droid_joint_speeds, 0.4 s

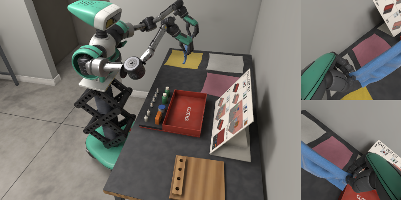R joints 100 12 -65 83 56 -95 61, 554 57 281, 1 8 -100, 100 7 2, 0, tips 17 44 122, 21 58 126, 4 55 124, -12 51 121, -27 53 109. L joints 83 57 -42 97 72 -90 26, 556 285 281, 1 -9 -100, -99 10 -2, 0, tips 16 -44 123, 22 -59 126, 4 -56 124, -13 -52 122, -28 -54 109. Torso joints 233. Base. Camera 722 -1254 975, -23 74 -63, 96 26 -5

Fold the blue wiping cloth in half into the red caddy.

[0.08, 0.08, -0.08, 0.12, 0.14, 0.01, 0.09, 1.00, 0.000, 0.000, 0.000, 0.000, 0.000, 0.000, 0.000, 0.000, 0.000, 0.000, 0.000, 0.000, 0.000, 0.000, 0.000, -0.01, 0.08, 0.03, 0.12, 0.04, -0.05, 0.05, 1.00, 0.000, 0.000, 0.000, 0.000, 0.000, 0.000, 0.000, 0.000, 0.000, 0.000, 0.000, 0.000, 0.000, 0.000, 0.000, 0.000, 0.003, 0.000, 0.000]
